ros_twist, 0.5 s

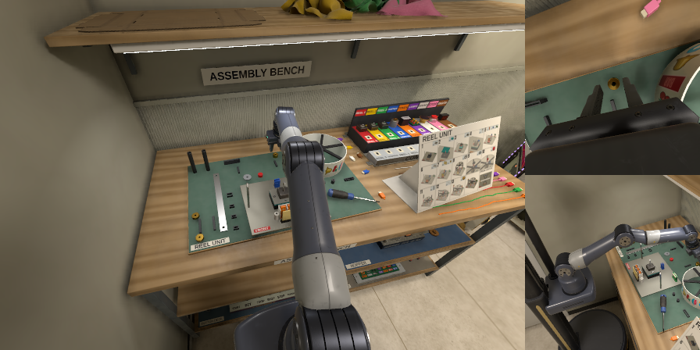R 802 -133 67, 34 0 -94, 0 -100 0, 39. Base. Camera 22 133 688, 69 -18 -70, -25 -97 0

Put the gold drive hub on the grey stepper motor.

twist: {linear: {x: -0.001, y: 0.001, z: -0.064}, angular: {x: 0.00, y: 0.00, z: 0.00}}
gripper: {position: 0.039}
cmd_vel: {linear: {x: 0.000, y: 0.000}, angular: {z: 0.000}}
